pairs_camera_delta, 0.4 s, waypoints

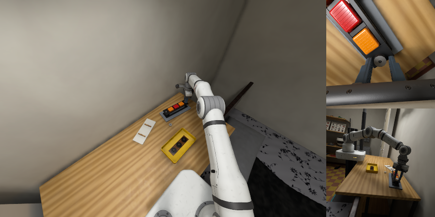R 195 -73 936, 0 65 76, -3 -76 65, 32. Base. Head 45 50. Camera 1633, 0 -64 -77

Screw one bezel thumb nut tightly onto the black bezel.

position x=+0 y=+0 z=-1 rotation rx=-0.3 ry=-33.7 rz=-39.2 | base forward=+0 left=+0 turn_left=+0.0
